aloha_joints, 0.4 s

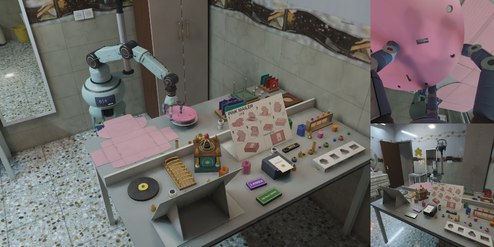R joints -41 59 57 -7 61 123, 497 421 98, 1 -5 -100, 19 -98 5, 102, tips 0 -65 146, 49 28 147, -49 28 147. Torso joints 308. Base. Camera 2322 77 1271, -81 19 -56, 26 97 -4
[-0.708, 1.030, 1.003, -0.120, 1.069, 2.145, 0.72, 0.000, -0.065, 0.146, 0.049, 0.028, 0.147, -0.049, 0.028, 0.147, 0.308, 0.000, 0.000, 0.000]

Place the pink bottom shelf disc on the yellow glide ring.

[-0.711, 0.994, 1.000, -0.115, 1.107, 2.142, 0.62, 0.000, -0.034, 0.144, 0.025, 0.006, 0.142, -0.025, 0.006, 0.142, 0.308, 0.000, 0.000, 0.000]
